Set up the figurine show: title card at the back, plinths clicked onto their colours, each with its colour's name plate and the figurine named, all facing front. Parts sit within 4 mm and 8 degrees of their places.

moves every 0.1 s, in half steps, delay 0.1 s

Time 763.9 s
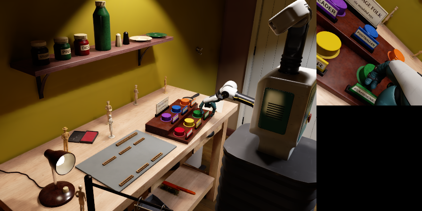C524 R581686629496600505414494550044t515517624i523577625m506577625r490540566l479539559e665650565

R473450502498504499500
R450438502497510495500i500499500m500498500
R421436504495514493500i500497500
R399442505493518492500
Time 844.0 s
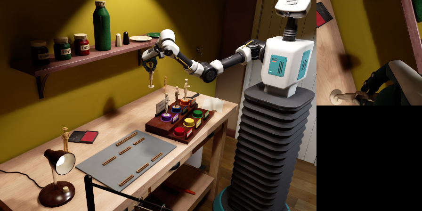C524 R498612615508591542401502515007t515532624i524554626m506555626r490543556l478542551e579614615

B446525516
B442526517
Rt500511497 B443526517
B448524516
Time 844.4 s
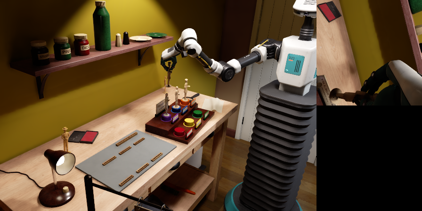C524 R525610616505591542400501510007t515532624i524554625m507555626r490543556l478542551e603614619

B454522514
B463517511
B475512507
Rm499493497 B488506504
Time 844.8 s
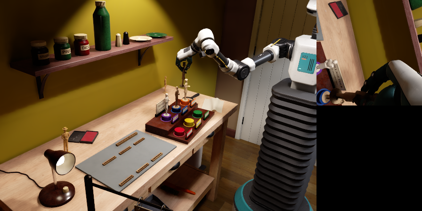C524 R542610616504591542400501506007t515532624i524554625m507555626r490543556l478542551e620613622

hold
hold
hold
hold
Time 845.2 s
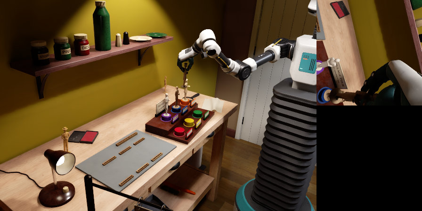C524 R540612615504591542400502506007t515532624i524554625m506554626r490543556l478542551e621613622

hold
Rt500512497i499495499
Rt500512496
hold
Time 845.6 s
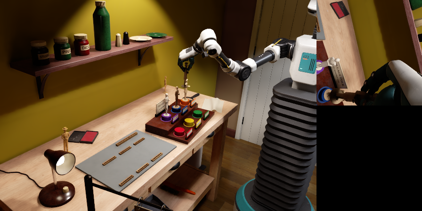C524 R542611616504591542400501506007t515532624i524554626m506555626r490543556l478542551e621614622

Rm499492496
hold
hold
R510514497499506502500
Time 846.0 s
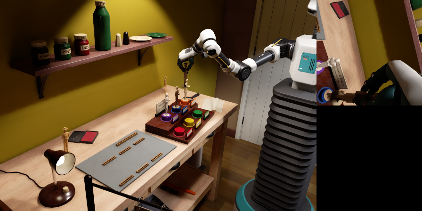C524 R541611615504591542400502506007t515532624i524554626m506554626r490543556l478542551e621613622

R513538493499512502500
R517570485497520500500
R520590480496526502500
R525604479496530502500
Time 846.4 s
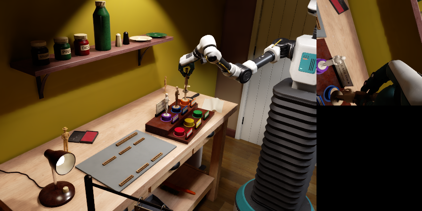C524 R544623613508591540402501518007t515532624i524554626m506554626r490543556l478542551e623620621

R526608480495532503500
R526608480495532503500
R525608481495532503500
R521598483496528502500
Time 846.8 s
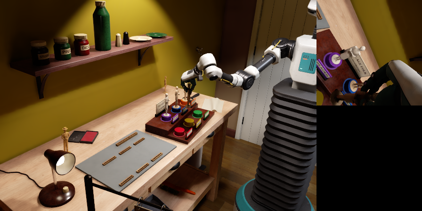C524 R548645609514593534408500538007t515532624i524554626m506554626r490543556l478542551e629629621

R516580487498522503500
R509552492499512502500
R507532498
R504512501
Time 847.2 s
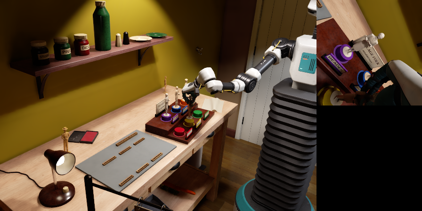C524 R550658607517593532412500547007t515532624i524554626m506554626r490543556l478542551e631631620

R504502501
hold
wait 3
R502496501
hold
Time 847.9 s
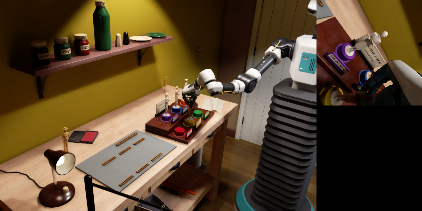C524 R550659607517593532412500547007t515532624i524554626m506554626r490543556l478542551e631632620

hold
hold
R502500501499504502500
R503504502496506502500
R503504502496506502500
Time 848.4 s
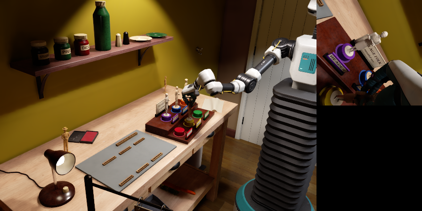C524 R550659607517594531412500548007t515532624i524554626m506554626r490543556l478542551e631632621

R504502501
R503502500
hold
hold
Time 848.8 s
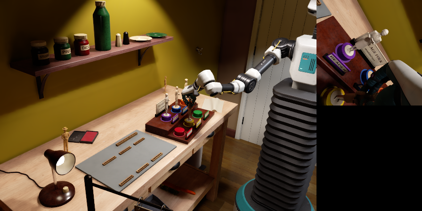C524 R550661607517594529413500550007t515532624i524554626m506554626r490543556l478542551e631632621

hold
hold
R504498501
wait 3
Rt500506499i499497499m500496498
Rt500499500i500499500m500499500
Rt500498500i500502500m500502500
Rt500496500i500505500m500505500
Rt500491500i500518501m500516500r500499502l500499501
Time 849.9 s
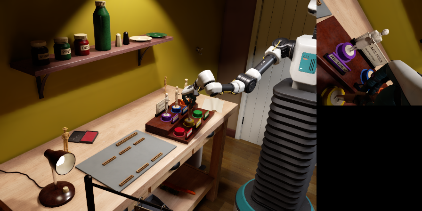C524 R550661607517594529413500550010t514530624i524554626m506555626r490543556l478542551e631632621

Rt500483500i500523499m500521499r500497503l501497503
Rt501489500i500517499r500498506l501498506
R504496501t501496500m500508500r500499504l501498505
Ri500501500l500500502
